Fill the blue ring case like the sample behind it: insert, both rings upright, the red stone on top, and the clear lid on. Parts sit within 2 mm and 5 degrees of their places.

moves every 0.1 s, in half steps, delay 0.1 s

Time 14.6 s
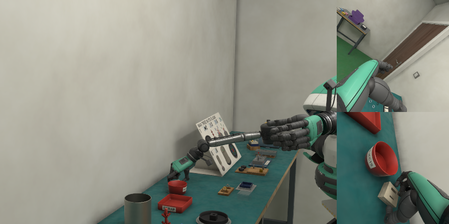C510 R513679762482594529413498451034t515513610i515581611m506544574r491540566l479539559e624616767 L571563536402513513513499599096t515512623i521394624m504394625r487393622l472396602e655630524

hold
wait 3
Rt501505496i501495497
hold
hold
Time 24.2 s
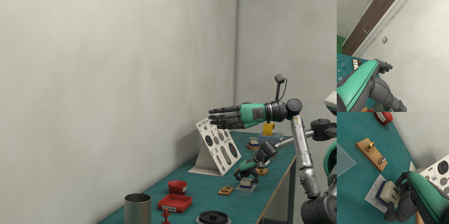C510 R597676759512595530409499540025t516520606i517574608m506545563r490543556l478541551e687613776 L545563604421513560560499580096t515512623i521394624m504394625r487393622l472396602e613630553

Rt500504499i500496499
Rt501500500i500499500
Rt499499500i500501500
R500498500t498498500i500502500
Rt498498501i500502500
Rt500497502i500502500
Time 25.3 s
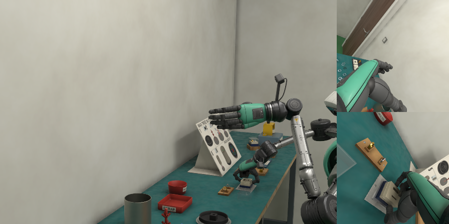C510 R597676759512595530409499540034t515513610i515581611m506544568r490541560l478540554e687613776 L545563604421513560560499580096t515512623i521394624m504394625r487393622l472396602e613630553

Rm500500504r500500502l500500502
R500498500r500500502l500500502
Rm500500501r500499502
R500492500
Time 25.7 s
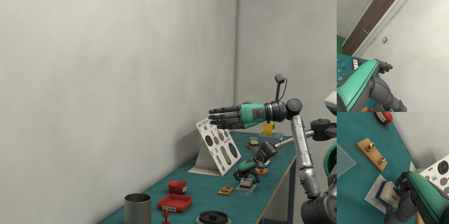C510 R597676759512595530409499540034t516513609i515581611m506544574r490541565l478539559e687613776 L545563604421513560560499580096t515512623i521394624m504394625r487393622l472396602e613630553

R500484500r500499501
R500478500
R502474500
R502478500
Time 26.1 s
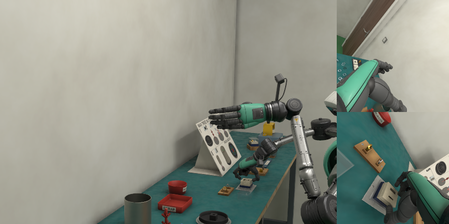C510 R597673759512595530409499540034t516513609i515581611m506544574r490540566l478539559e687613776 L545563604421513560560499580096t515512623i521394624m504394625r487393622l472396602e613630553

R500488500
hold
hold
hold
R500498500t501505497i501494497
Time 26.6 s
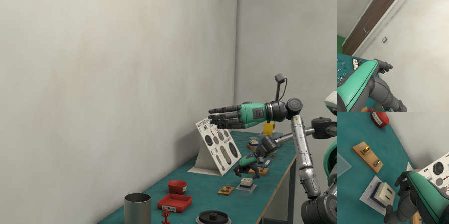C510 R597671759513595530409499540034t516513609i515581611m506544574r490540566l478539559e687612776 L545564604421513560560499580096t515512623i521394624m504394625r487393622l472396602e613630553

R498496500t502511497i502489497
Rt501512498i501489498
R498500502t501511499i501491499
R500504500
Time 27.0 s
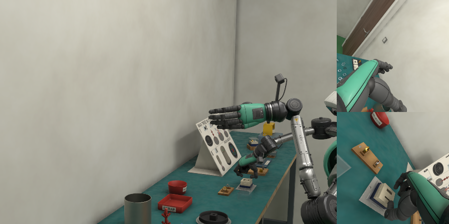C510 R596670759513595530409499540018t517524607i517570608m506544574r490540566l478539559e687612776 L545563604421513560560499580096t515512623i521394624m504394625r487393622l472396602e613630553

Rt501504500i501495500e500494500
R502504500t500504500i500495500
R500502500i500497500
R500504500t500504497i501492496m500500499r500500499
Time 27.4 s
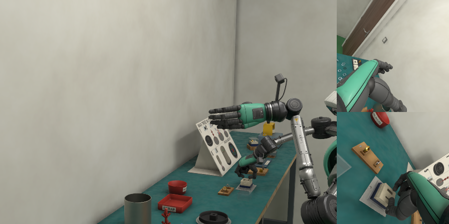C510 R596671759513595530409499540007t518531607i518563608m506544574r490540566l478539559e687611776 L545563604421513560560499580096t515512623i521394624m504394625r487393622l472396602e613630553

R500502500t500498500i500498500m500500501r499500500
R500504500t500501500i500499500m500500501r500501500
Rt501512495i502489495m500500499r500501498l501500499
Rt500501501i500501501m499500500r500500501l500500501
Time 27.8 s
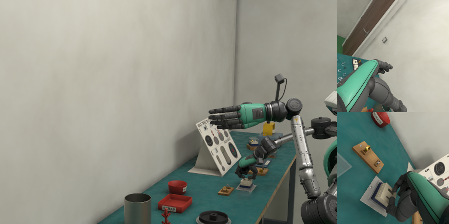C510 R596672759512595530409499540004t517533606i518560607m506544574r490540566l478539559e687611776 L545564604421513560560499580096t515512623i521394624m504394625r487393622l472396602e613630553

Rm500500501r500500501
Rm500500501
hold
R500502500t500499500
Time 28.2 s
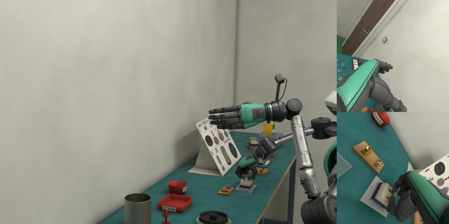C510 R596672759512595530409499540004t517533607i518561608m506544574r490541566l478539560e687611776 L545563604421513560560499580096t515512623i521394624m504394625r487393622l472396602e613630553

R502510500
R502518500
R502518502
R502522502
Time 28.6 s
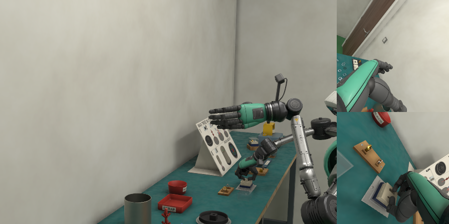C510 R596673759512595530409499540004t517533606i518561608m506544574r490541566l478539560e687612776 L545563604421513560560499580096t515512623i521394624m504394625r487393622l472396602e613630553

R502522504
R502526504
R504528506
R506530504t501499502i499501502
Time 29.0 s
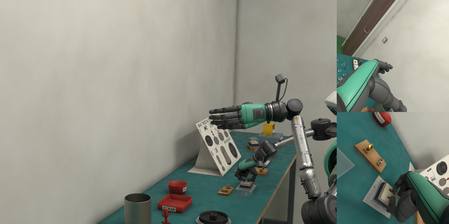C510 R596675759511595530408498540003t517534605i518560606m506544574r490541566l478539560e687613776 L545563603421513560560499580096t515512623i521394624m504394625r487393622l472396602e613630553

R506536506
R504538506t501498503
R504538506i499501503
R504532502t502498504
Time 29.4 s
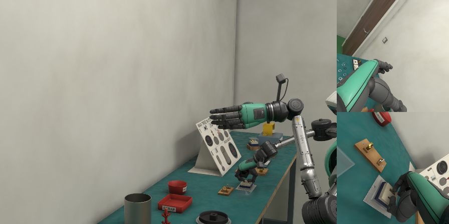C510 R596676759510595530409497540002t516534605i518560606m506544574r490541566l478539560e687614776 L546563603421513560560499580096t515512623i521394624m504394625r487393622l472396602e613630553

R504522502t502497504i499502504
R504508500
R502496500t503496504i499503504
R502484498
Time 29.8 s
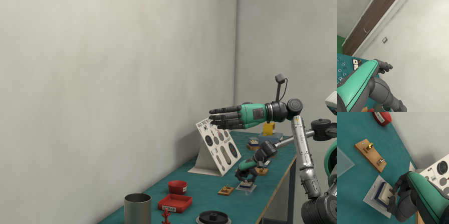C510 R596675759512595530409499540003t517534606i518560608m506543574r490541566l478539560e687614776 L545564604421513560560499580096t515512623i521394624m504394625r487393622l472396602e613630553

R502474498e500482500
R500466500t499500499i500500499
R500476500t498502498i500499498
Ri500498498
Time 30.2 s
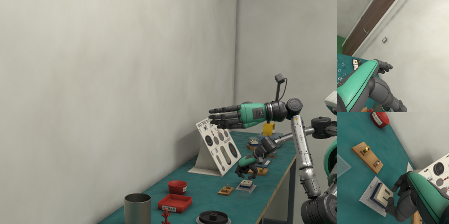C510 R596670759512595530409499540007t519531608i518562609m506543574r490541566l478539560e687611776 L545563604421513560560499580096t515512623i521394624m504394625r487393622l472396602e613630553

R500500500i500499499
hold
R500498500500498500500
R498494498500492500500
